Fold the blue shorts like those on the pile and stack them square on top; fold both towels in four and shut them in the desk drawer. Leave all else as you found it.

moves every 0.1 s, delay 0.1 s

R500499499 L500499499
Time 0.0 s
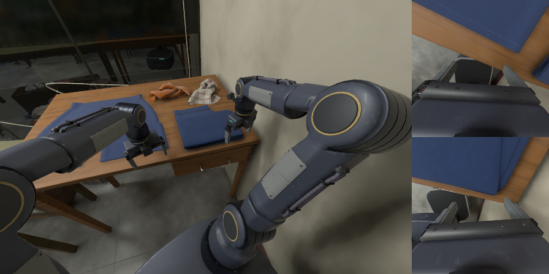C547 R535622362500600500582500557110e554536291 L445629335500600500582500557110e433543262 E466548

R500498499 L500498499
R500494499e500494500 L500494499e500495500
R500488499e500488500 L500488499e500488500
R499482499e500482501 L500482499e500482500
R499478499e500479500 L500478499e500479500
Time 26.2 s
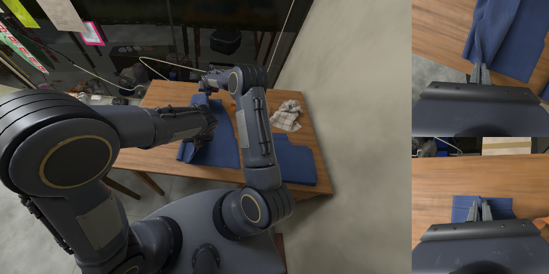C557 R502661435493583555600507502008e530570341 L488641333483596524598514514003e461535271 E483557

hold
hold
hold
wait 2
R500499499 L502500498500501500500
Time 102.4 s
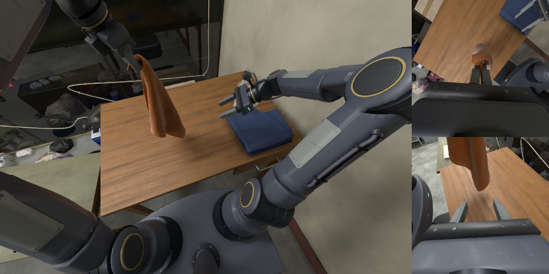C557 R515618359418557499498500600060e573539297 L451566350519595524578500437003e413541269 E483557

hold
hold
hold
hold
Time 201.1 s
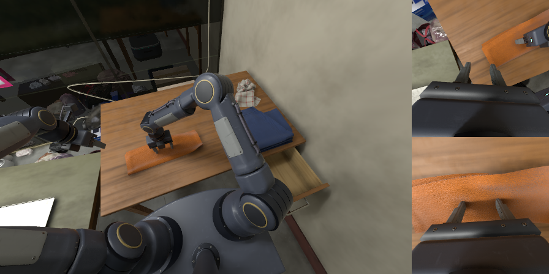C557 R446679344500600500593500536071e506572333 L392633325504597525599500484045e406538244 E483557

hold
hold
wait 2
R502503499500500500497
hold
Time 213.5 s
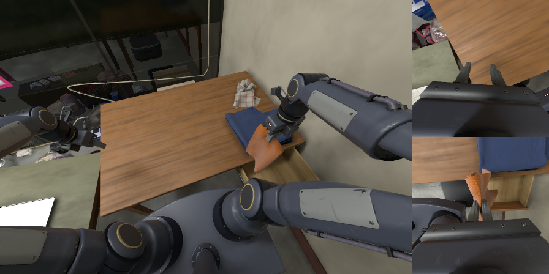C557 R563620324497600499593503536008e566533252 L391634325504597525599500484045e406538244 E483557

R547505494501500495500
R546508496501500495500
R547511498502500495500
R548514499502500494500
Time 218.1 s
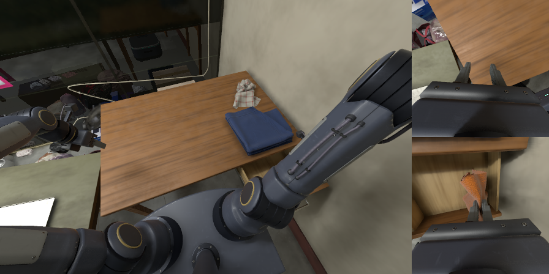C557 R613669321526596510590473535008e575540299 L391634325504597525599500484045e406538244 E483557

R485511493
R483512493
R482513492
R481514492
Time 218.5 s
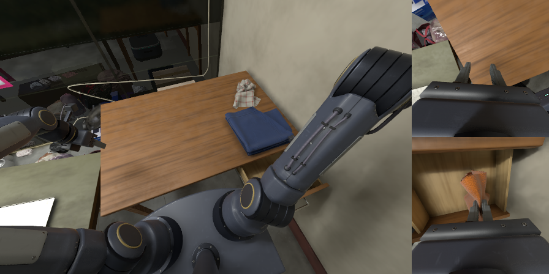C557 R606674318525596510590473534008e572542306 L391634325504597525599500484045e406538244 E483557

R481515491
R483513492
R485511493
R490507495
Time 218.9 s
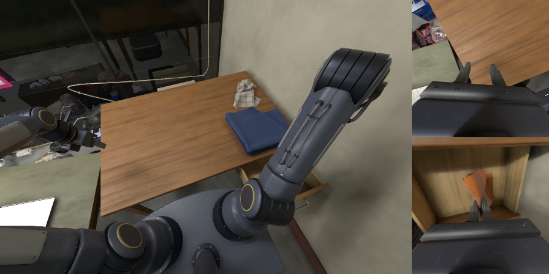C557 R598680315526596510590472534008e569547316 L391634325504597525599500484045e406538244 E483557

R493505496
R496502498
hold
hold
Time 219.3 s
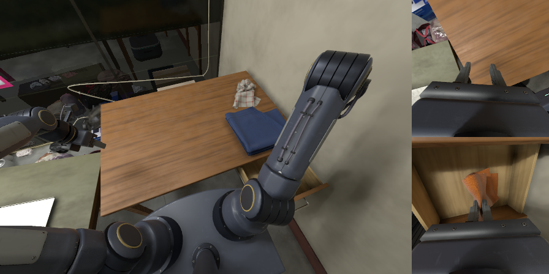C557 R595683314526596510590472534008e568550320 L391634325504597525599500484045e406538244 E483557

hold
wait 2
R499502499
R497505498500500500500
R493508497499500501500
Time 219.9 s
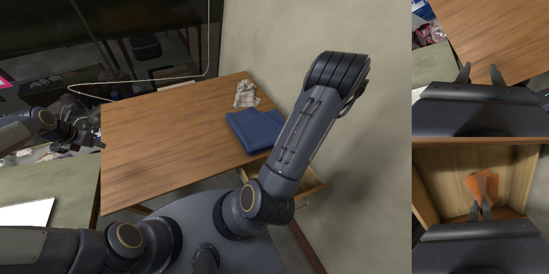C557 R595684313525596510590473534008e568551321 L391634325504597525599500484045e406538244 E483557

R490511496
R488515494500500502500
R486518493500500503500
R484520493499500503500
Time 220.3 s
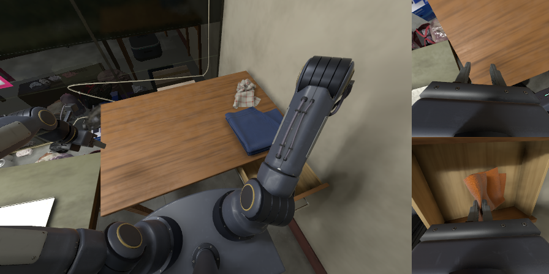C557 R590689312523597509591475535008e569556327 L391634325504597525599500484045e406538244 E483557

R483521493499500503500
R483521493499500504500
R483520493499500504500
R484520493499500503500
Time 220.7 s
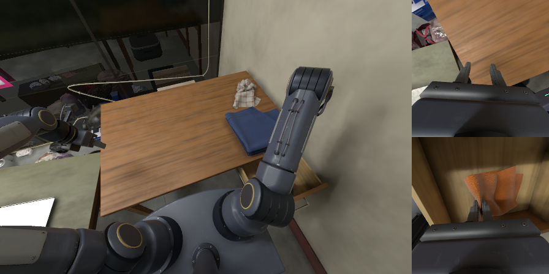C557 R583699309518598507592480535008e570568335 L391634325504597525599500484045e406538244 E483557

R485519493499500503500
R487516495499500503500
R489513495
R492509496500500502500
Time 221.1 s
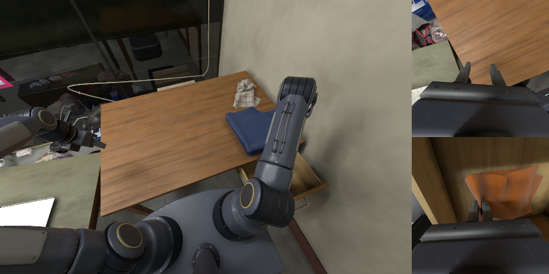C557 R577707306515599506592484535008e570580342 L391634325504597525599500484045e406538244 E483557

R495505498500499502500
R498502499
R499500499499500501500
hold
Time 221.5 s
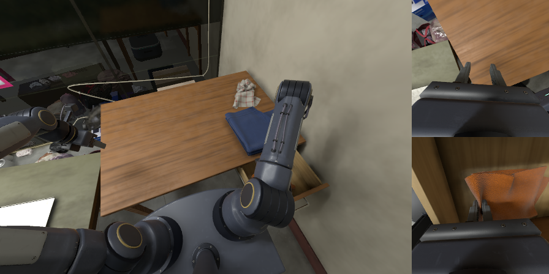C557 R575709306513599505592486536008e570584344 L391634325504597525599500484045e406538244 E483557

hold
hold
R500500499500500501507
hold
R500500499500500500511
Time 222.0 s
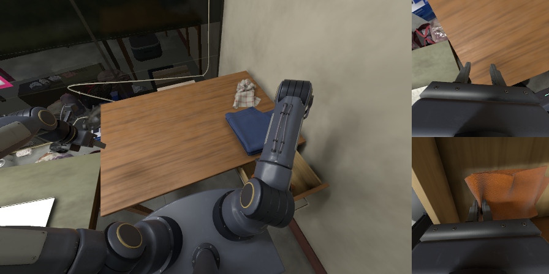C557 R575709306513599505592486536008e570584344 L391634325504597525599500484045e406538244 E483557

hold
R499499499
hold
hold
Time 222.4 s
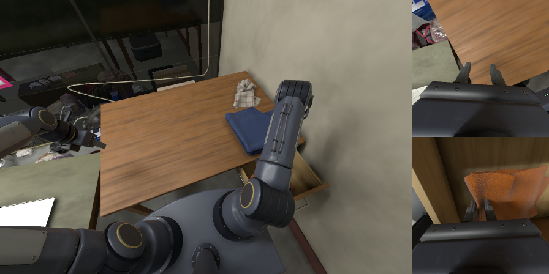C557 R575709306513599505592486536019e570584344 L391634325504597525599500484045e406538244 E483557

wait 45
R500500500500500500507
hold
R499499499
R498497498
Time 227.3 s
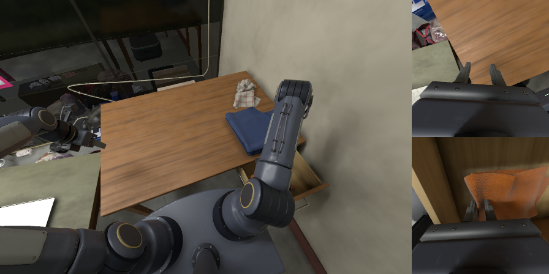C557 R575709306513599504592486536019e570584344 L391634325504597525599500484045e406538244 E483557

R496495498
R495492498
R495489497
R496487497
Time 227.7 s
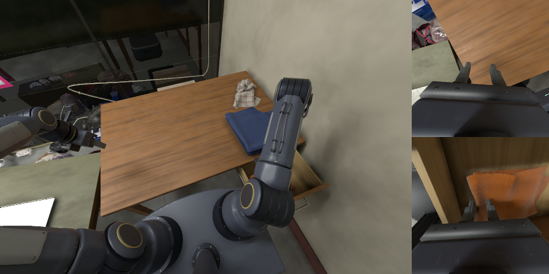C557 R573706305513599505592486536026e568582343 L391634325504597525599500484045e406538244 E483557

R497484498501500500504
R499480500
R502475502500500500507
R504469504499500501500
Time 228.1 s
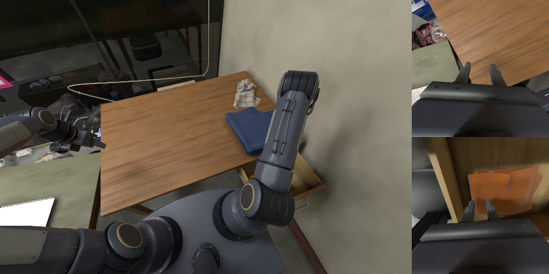C557 R572699305513599505592486536026e567574340 L391634325504597525599500484045e406538244 E483557

R505462505499500501506
R507458506500500501500
R507456507500500501503
R507461507499500501500
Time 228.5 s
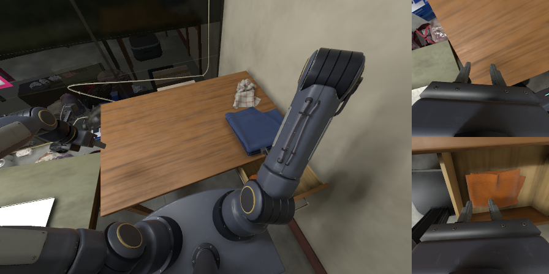C557 R574682308511599505593488536041e565550321 L391634325504597525599500484045e406538244 E483557

R505467507499500501500
R505472506500500501503e493479452
R504480504500500501500e500487462
R504486502e503493473
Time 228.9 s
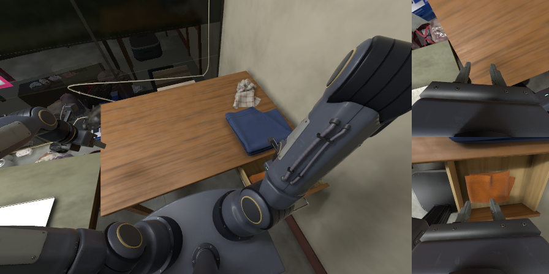C557 R576668311509599504593490536044e561534296 L391634325504597525599500484045e406538244 E483557

R503489502e504496478
R502490501e505497479
R502490500499500500500e497497487
R502489501e487495492
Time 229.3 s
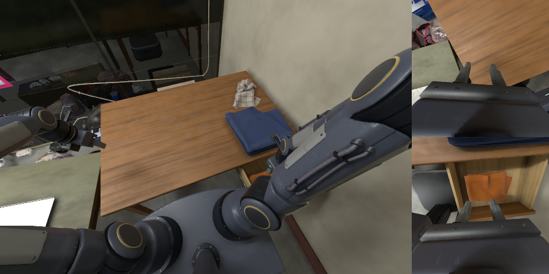C557 R577663311509600503593490536044e563532285 L391633325504597525599500484045e406538244 E483557

R503487503e484495493
R502488503501500501500e488496491
R501492501e494498494
Re498500498
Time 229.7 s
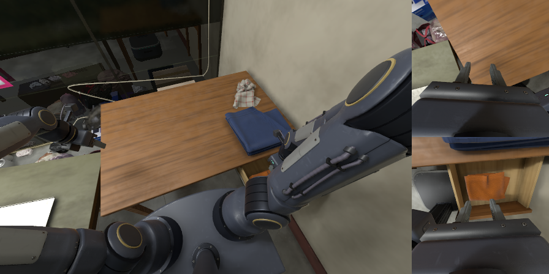C557 R578659313508600503593491536044e558530281 L391634325504597525599500484045e406538244 E483557

hold
R501500499
R501501499
R503503501501500498500
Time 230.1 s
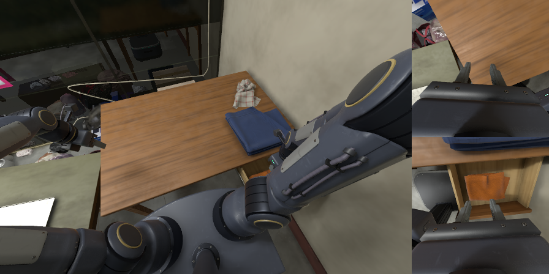C557 R578658313508600503593491536044e557530280 L391634325504597525599500484045e406538244 E483557

R505506502501500497494
R506508502502500497500e513504505
R508508504504500496500e511504507
R508508505504500496500e502504516
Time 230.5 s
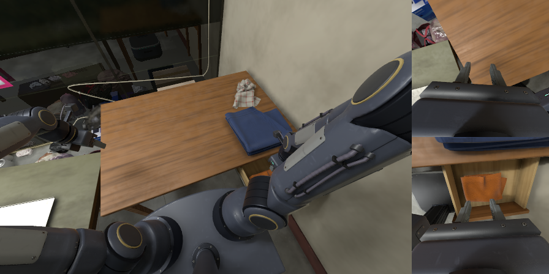C557 R580661314512599506592486536040e561531282 L391634325504597525599500484045e406538244 E483557

R509512507504501495494e489505535
R512517508505501493500
R514521509506500493493
R516522510507500494500
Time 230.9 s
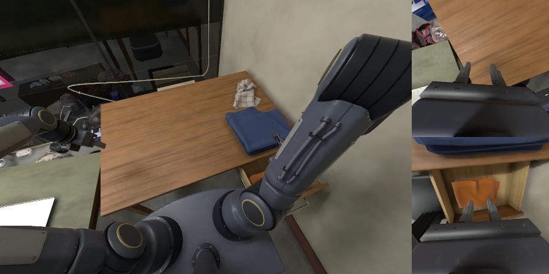C557 R585667317521597512591476534026e557534297 L391633325504597525599500484045e406538244 E483557

R516523510506500494495
R515522510506500496500e499533549
R513521509505500498497e509530535
R512520508504500501500e517524524
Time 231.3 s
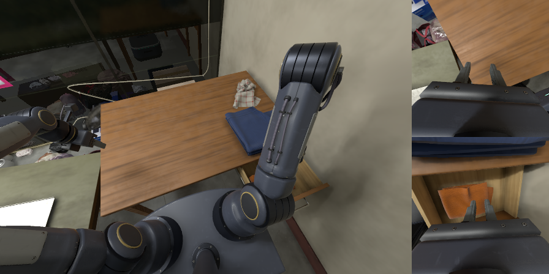C557 R591677322528594521589467531017e553547321 L391634325504597525599500484045e406538244 E483557

R510519508503500504496
R510521508502500505500
R510522509501499506497
R510522509501499508500
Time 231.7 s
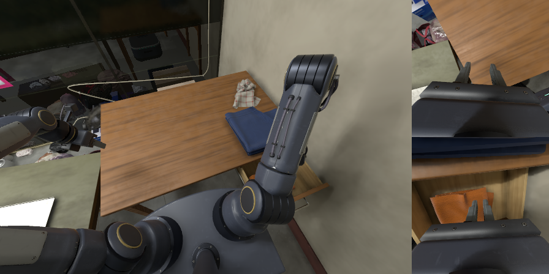C557 R596687326523594524591471530009e562557329 L391633325504597525599500484045e406538244 E483557

R509521508501499509500
R509521508501498509500
R508520508501498509497
R508519507501498508500
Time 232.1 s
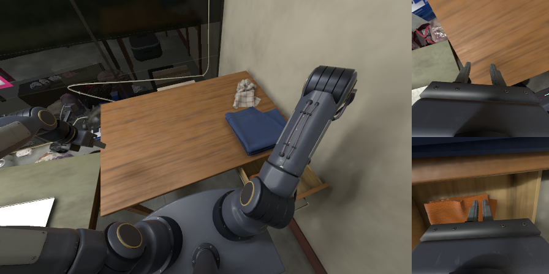C557 R599697330510596525593482532003e577564328 L391633325504597525599500484045e406538244 E483557

R507516506501498507495
R505514505500499507500
R504510503500499506500
R503506502500499504500
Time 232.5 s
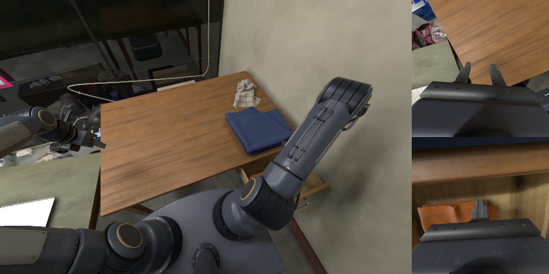C557 R602704333498597526594492534000e589570325 L391633325504597525599500484045e406538244 E483557

R501503501
hold
hold
hold
R500502499500500501500
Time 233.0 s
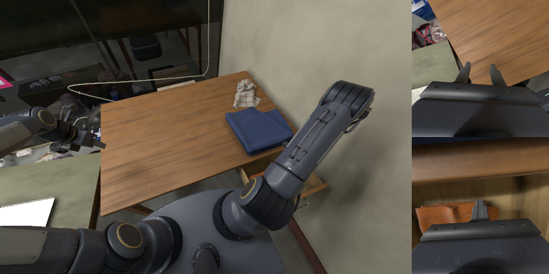C557 R603705333496597526594495534000e592572324 L391633325504597525599500484045e406538244 E483557

R500505499
R500508499500499501500
R500510498499499502500
R500512497499499502500
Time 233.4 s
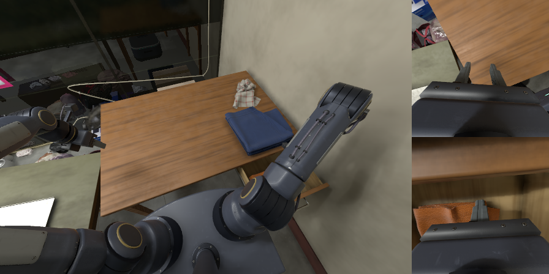C557 R603708333494597525594497535000e593574325 L391633325504597525599500484045e406538244 E483557

R501512498500500502500
R500509498500500502500
R500506499
hold
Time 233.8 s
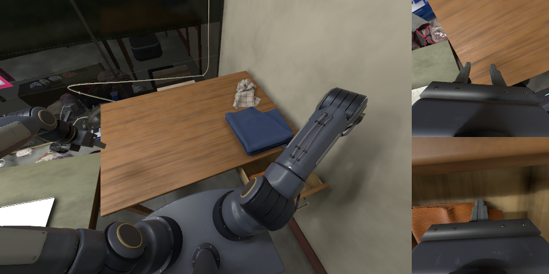C557 R603713333491597524593500536000e595579326 L391633325504597525599500484045e406538244 E483557

hold
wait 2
R501501500
R502501500
R504501500
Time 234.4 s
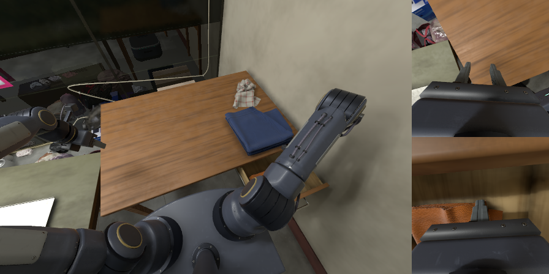C557 R603713333491597524593500536000e595580326 L391634325504597525599500484045e406538244 E483557

R506501500
R507500500
R507500500
R508500501
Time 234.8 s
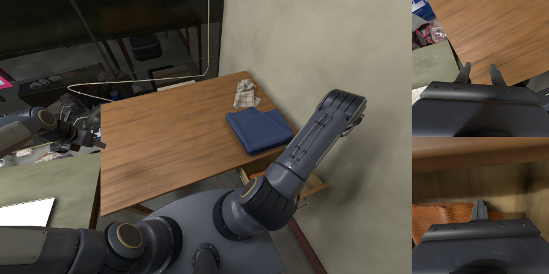C557 R605713333491597524593500536000e596580326 L391633325504597525599500484045e406538244 E483557

R509500500
R509500500
R508500500
R507500500
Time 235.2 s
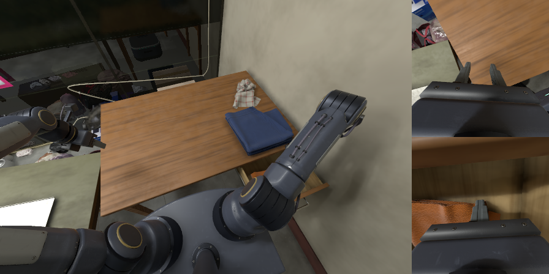C557 R608713334491597524593500536000e596581326 L391633325504597525599500484045e406538244 E483557

R507500500
R506500500
hold
R502500499
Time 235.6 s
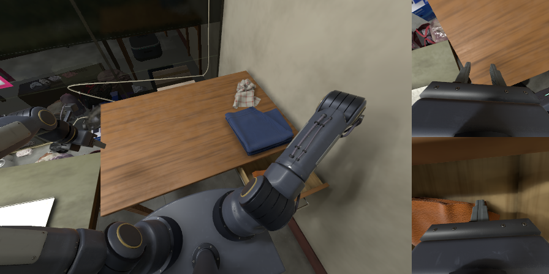C557 R611713334491597524593500536000e596581326 L391633325504597525599500484045e406538244 E483557

R501500499500500500500
hold
hold
R501497499
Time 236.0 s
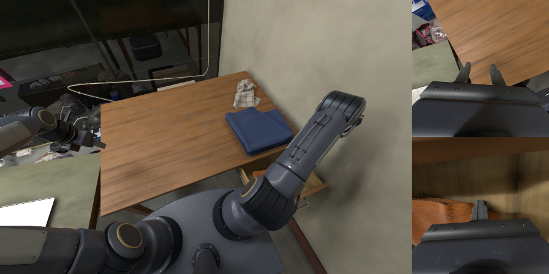C557 R611713334491597524593500536000e596581326 L391633325504597525599500484045e406538244 E483557

R501493499500501500500
R500490499500502500500
R499487499500503500510
R500485499499504499508
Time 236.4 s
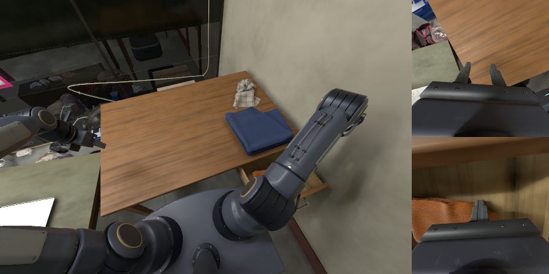C557 R611710334491597524594500534000e595579325 L391633325504597525599500484045e406538244 E483557

R500484500499505499519
R499483499498506499500
R499483499497507499526
R499483499497508500500
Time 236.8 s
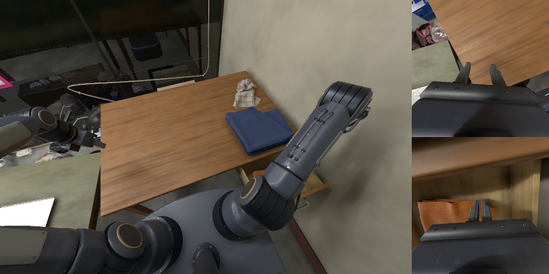C557 R611703333494597522597500526006e592573325 L391633325504597525599500484045e406538244 E483557

R500485498497507500527
R499489498498505500500
R499492499499503500500
R500495499499502500500
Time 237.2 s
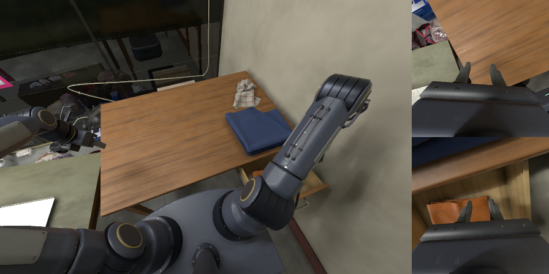C557 R611698333496598519599500517039e587567325 L391633325504597525599500484045e406538244 E483557

hold
hold
hold
R498492497500500499500
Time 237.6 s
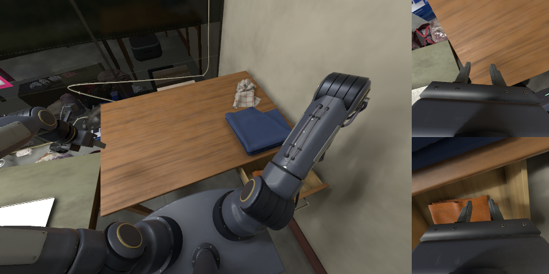C557 R611697333497598519599500516039e585566325 L391633325504597525599500484045e406538244 E483557

R495482495499500498503
R492471492498500496500
R489464491497500496500
R488460490497501496500
